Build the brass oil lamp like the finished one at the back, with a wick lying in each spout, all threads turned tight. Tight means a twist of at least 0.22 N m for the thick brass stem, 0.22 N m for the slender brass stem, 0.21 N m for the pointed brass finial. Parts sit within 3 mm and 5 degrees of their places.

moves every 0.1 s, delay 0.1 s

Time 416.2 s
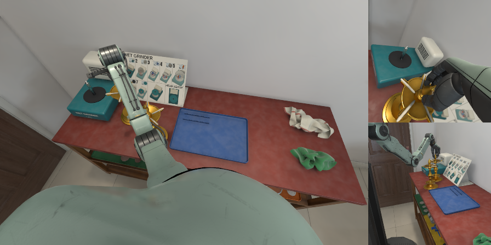C556 R417643403499600502461497592022t519534648i531576650m508575650r487551567e470631312 E528557

R500500500500535499500
R500499500500534499500
R500499500500534499500
R500500500500535499500
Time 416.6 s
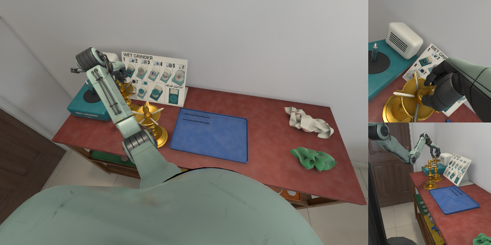C556 R417643403500600502513498599022t519534649i531576650m508575650r487551567e462629310 E528557

R500499500500535500500
R500499500500534500500
R501499500500532499500
R501499500500529499500
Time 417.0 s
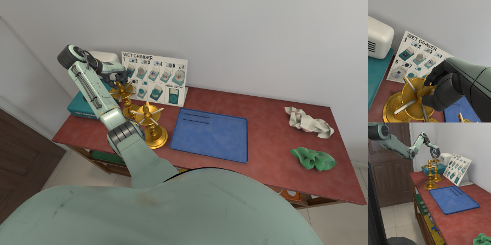C556 R417643403501600502562498579022t519534649i531576650m508575650r487551567e452618312 E528557

R500499500500524500500
R501499500500520500500
R501499500500518500500
R501499500500514500500
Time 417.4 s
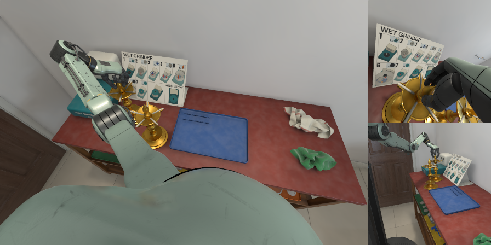C556 R417643403502600501587498549022t519534649i531576650m508575650r487551567e445600318 E528557

R501499500500507500500
hold
hold
R501499500500498500500t502512497i498494498m500495498
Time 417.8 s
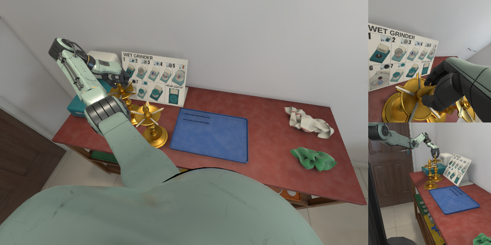C556 R417643403502600501590497543022t519534649i531576650m508575650r487551567e444596319 E528557

R501499500500496500500t501504499i499498499m500498499
R501499500500491500500t500499500i500501500m500501500
R501499500500486500500
R501499500500482500500i500501500m500501500
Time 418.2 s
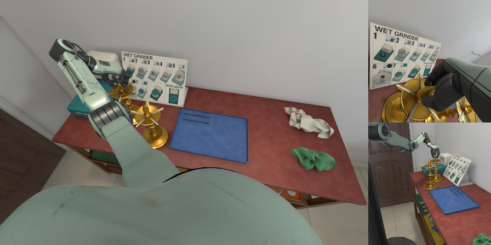C556 R417643403503600501586497552025t520532649i531577650m508576650r487551567e445600318 E528557

R500500500500478500500t499500500i500501500m500501500
R500501500500476500500t499498500i500503500m500503500
R501501500500472500500t500496500i500505500m500506500r500499503
R501501499500467501500m500506500r500497507
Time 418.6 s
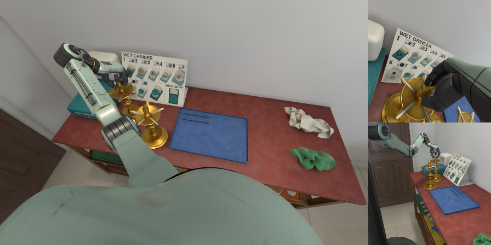C556 R417643403502600501563497578028t519531649i531579650m508578650r487551567e450614313 E528557

R501500499500464501500t500499500r500497509
R500500500500463500500t500501500r500498508
R500500501500464500500r500500505
R500501500500464501500r500500503
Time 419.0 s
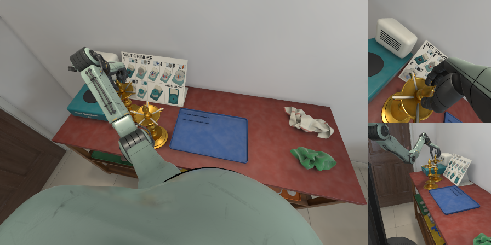C556 R417643403501600502512498599035t519529649i531582650m508583650r487548577e459627310 E528557

R501500500500464501500
R501500500500464501500r500500501
R500500500499463501500
R500501500499463500500
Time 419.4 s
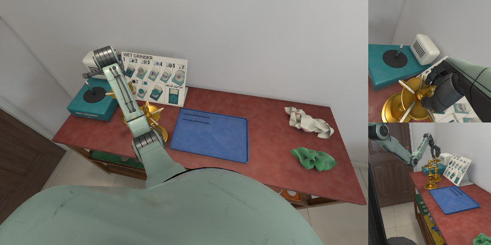C556 R417643403500600503451497587034t519529649i531582650m508583650r487548579e470631313 E528557

R500501501499464500500
R500500501499464501500
R500499501499464501500
R500500500499464501500
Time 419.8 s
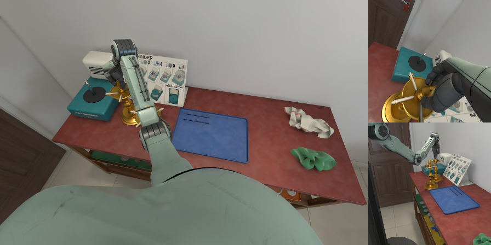C556 R417643403499600503416498554034t519529649i531582650m508583650r487548579e475627318 E528557

R500500500499465501500
R500500500499467500500
R500499500499472500500
R500499500499478500500
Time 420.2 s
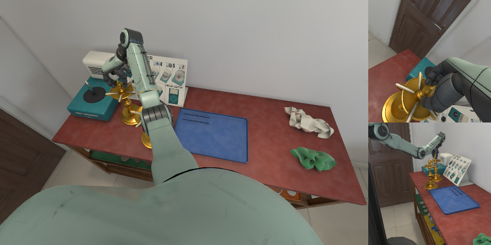C556 R417643403498600501400498505034t519529649i531582650m508583650r487548579e476615328 E528557

R501500499499481500500
R501500500499482500500
R500499500500487500500
hold
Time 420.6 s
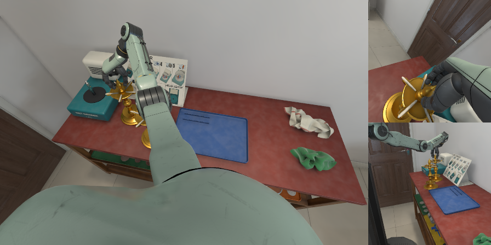C556 R417643403498600500403498475034t519529649i531582650m508583650r487548579e475598335 E528557

hold
Rt500501500m500499500
Rt500505500i500496500m500496500
Rt500506500i500495500m500495500
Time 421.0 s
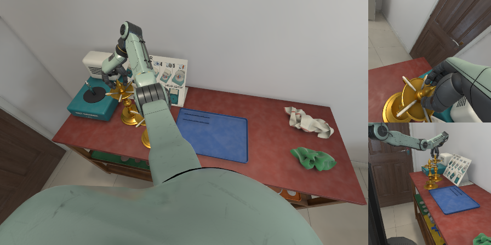C556 R417643403498600500403498474033t519530649i531582650m508583650r487548579e474598336 E528557

Rt500506500m500495500
Rt500501500i500495500m500495500
R500500500i500495500m500495500
Rt500502500i499499500m500499500
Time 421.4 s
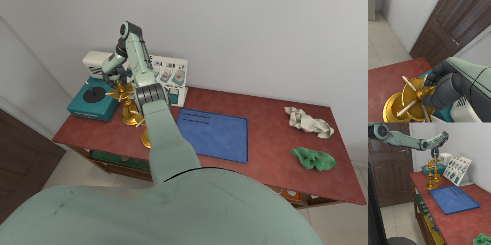C556 R417643403498600500403498475025t519533649i531577650m508577650r487548579e474598336 E528557

Rt501513497i499496499m499496498r500500499
Rt502524493i498492497m499492496r500500496
Rt503529490i498488496m499488495
Rm500488495r500500496
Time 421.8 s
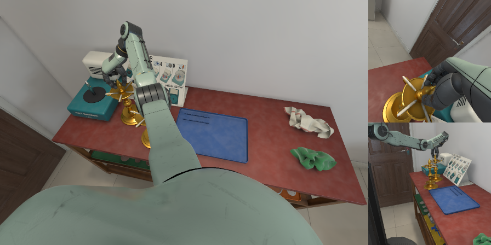C556 R417643403498600500403498474021t519536649i531576650m508576650r487548577e474598336 E528557

R499500500500505500500t503527491i498487496m500487495r500500497
R499500500500513500500r500500497
R500499500500518500500r500500497
R500500500500521501500r500501497
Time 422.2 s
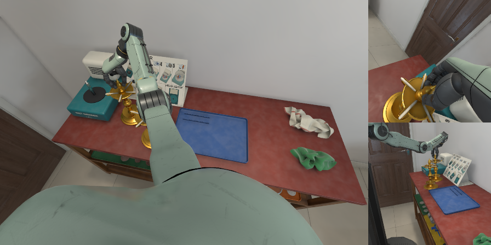C556 R417643403498600500401498487021t519536649i531576650m508576650r487548573e475603334 E528557

R500500500500526501500
R500500500500529500500r500501497
R499500500500531499500
R499500500500533500500
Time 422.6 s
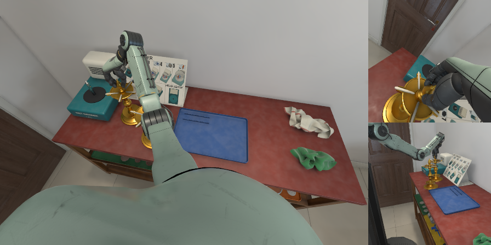C556 R417643403498600501404498527021t520536649i531576650m508576650r487550570e477618326 E528557

R500500500501534500500r500502499
R500500500501533500500
R500501500500533500500
R500501501500533500500
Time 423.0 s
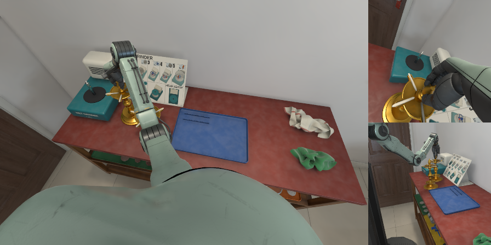C556 R417643403498600502430497571021t520536649i531576650m508576650r487551568e474629317 E528557

R500501501500533499500
R500501501500533499500
R500501501500534499500
R500501501500533499500
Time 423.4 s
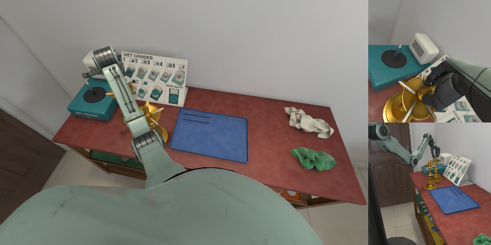C556 R417643403499600502474497597021t520536649i531576650m508576650r487552568e468632311 E528557

R500501501500533499500
R501501501500531499500
R501501501500519499500
R501501501500507499500
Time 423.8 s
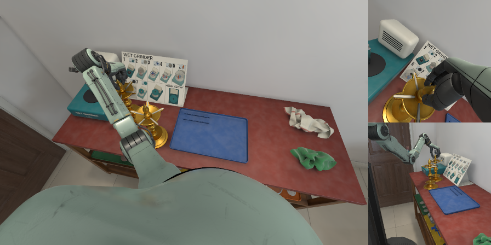C556 R417643403500600503520497598021t518536649i531575650m508576650r487552568e460628309 E528557

hold
hold
R501501501499513500500
R501501501499525500500
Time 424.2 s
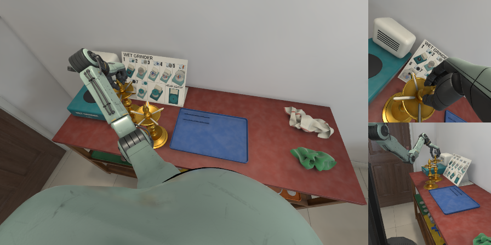C556 R417643403501600503526497597021t518536649i531575650m509576650r487552568e459627309 E528557

R501501501500518499500
hold
Rt509527491m499486494r499500499
hold
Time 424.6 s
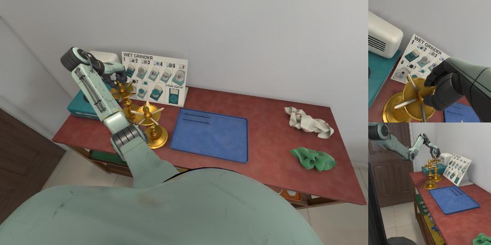C556 R416643403502600503545497589020t515536648i531574650m509577650r487552568e454622311 E528557

R502500501499502500500
R501501501499512500500t510528491
R501501502500523500500
R501500501500519500500
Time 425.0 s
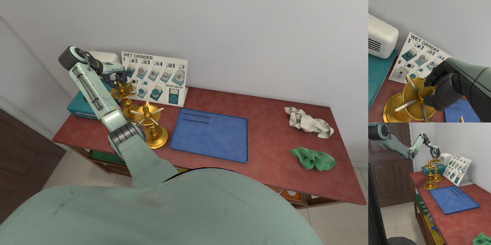C556 R416643403501600502556497583020t514536648i531573649m509577650r486551567e453620312 E528557

R501500501500509500500t513528491m498485494
Rt516528491i498491497
hold
R502500501499501500500
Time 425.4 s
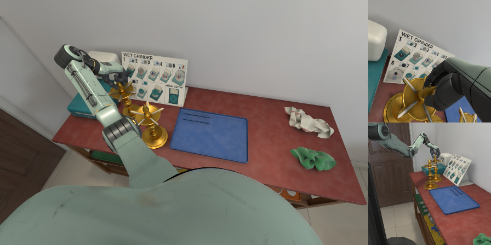C556 R416643403502600503565497576020t512536648i531573649m508577650r486551567e450615313 E528557

R502500501499507500500t517528491
R501500502499514500500
R501500502499512500500t519529491i497490497
R501500501500506500500
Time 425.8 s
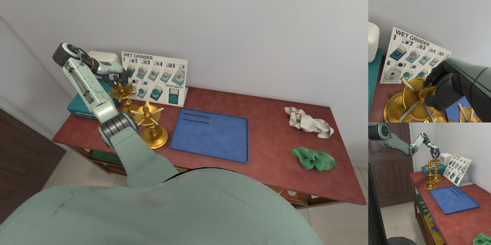C556 R416643403502600502574498568020t512536648i531573649m507577650r486551567e449611315 E528557

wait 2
R502499500t509524492i498493497m500487495
Rt504510498i499497499m500494498
R502498501t499500500i500501500m500499500
R502496500t500499500m500501500
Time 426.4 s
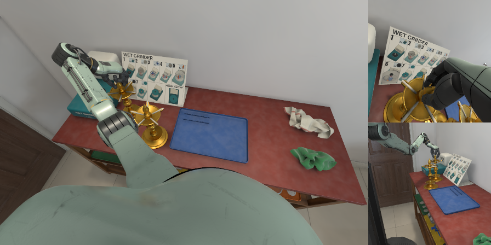C556 R416643403502600502575497566020t520536649i531572649m507577650r486551567e448609315 E528557

R502492500i500501500
R501487500t501501500i500501500m500502500
R500480500t500500499i500502500m500503500
R500475499t500496499i500507500m500506500r500499502
